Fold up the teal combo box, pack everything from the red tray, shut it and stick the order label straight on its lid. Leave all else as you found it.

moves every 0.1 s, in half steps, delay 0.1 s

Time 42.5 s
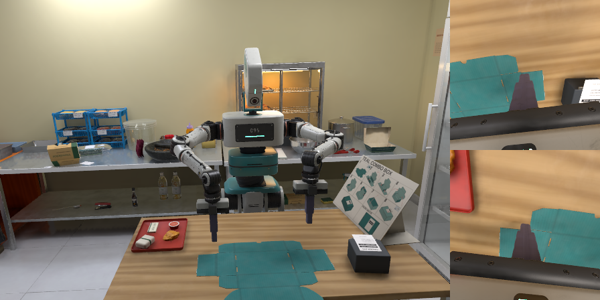C516 R482682540500600491600500502000e443597608 L578672542500600492600500502000e620600609

L498576499
L500528500
L500502500
hold
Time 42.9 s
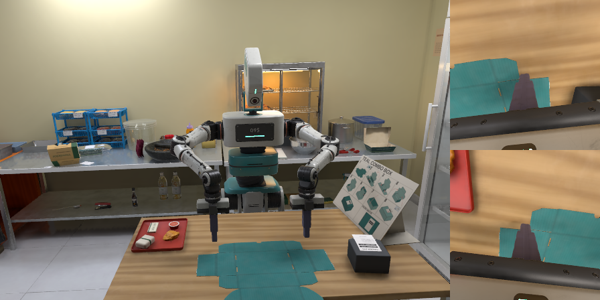C516 R482682540500600491600500502000e443598608 L577681542501600491600499502000e619605609

R500502500 L500504500
R498522499 L499522502
R497544501 L499544502
R500548500 L499548502
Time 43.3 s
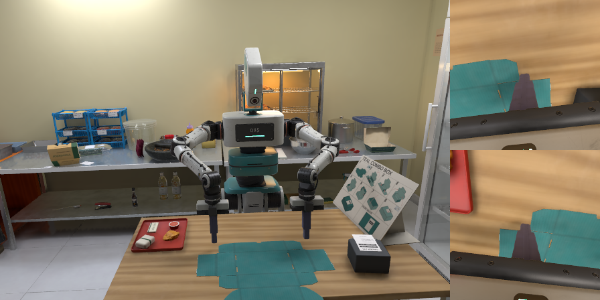C516 R481686540500600491600500502000e443600608 L577686542500600491600500502000e619607609

R500540500 L498540499500498500500
R500530500 L500528500
R500522500 L500522500
R500512500 L501512498
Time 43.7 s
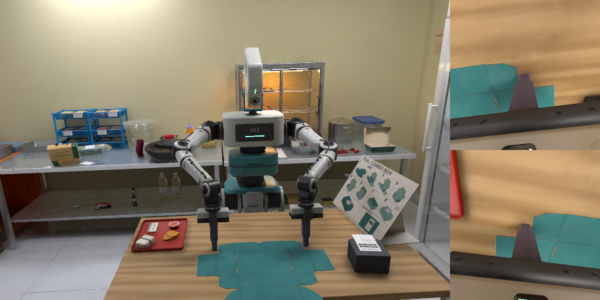C516 R481693540500600491600500502000e445604607 L577693542501600492600500503000e617611609

hold
R500508500
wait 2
R500506500 L500506500
R500504500 L498504499
R507504498 L492502499
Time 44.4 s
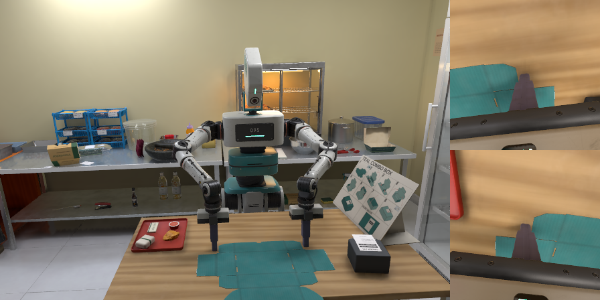C516 R481693540500600491600500502000e445604607 L577693542501600492600500503000e617611609

R515504500 L486502499
R515502500 L486502499
L490500498
R504500500 L494498500
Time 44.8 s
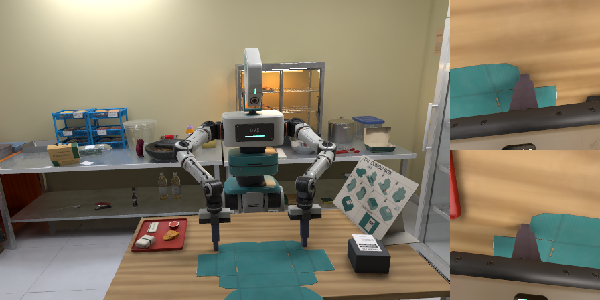C516 R483693540500600491600501502000e446604607 L576693542501600492600499503000e616611609

R504496500 L494494500
R506482500 L494482500
R511468500 L492468499
R515462500 L486462499e503476499
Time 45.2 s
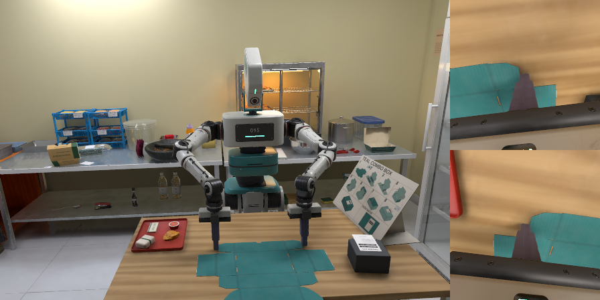C516 R483690540499600491600501502000e445602607 L575690542501600491600499503000e616609609

R517464500 L483464500e496476494
R515476500 L485478500
R506492500 L493492502
R489502500 L510500502
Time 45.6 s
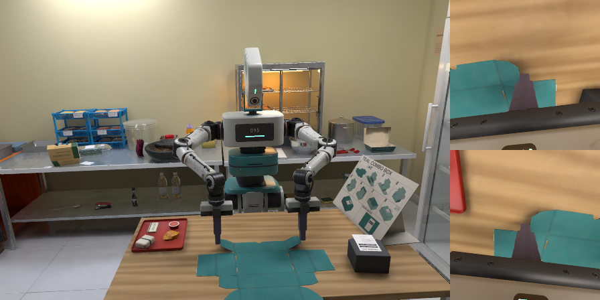C516 R485685540500600491600501502000e445600607 L573685542501600491600499503000e616606608

R475508499e488496504 L525506501
R479530498 L522530500
R496552500 L506554500
R506544500 L492544499
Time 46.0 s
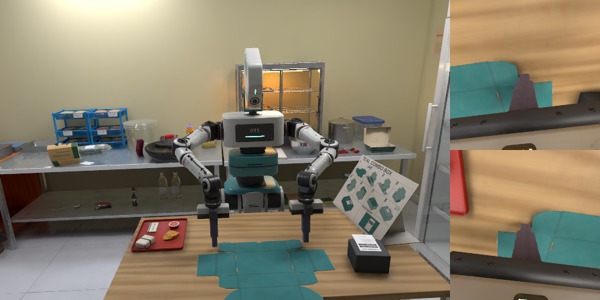C516 R482691540500600491600500502000e445603607 L577691542500600492600500503000e617610609

R511514500501500498500 L488516497499500502500
R513494499499498487500 L488492497499502514500
R511484500500496472500 L487482499499504530500
R513474499499496463500 L486474499499504536500
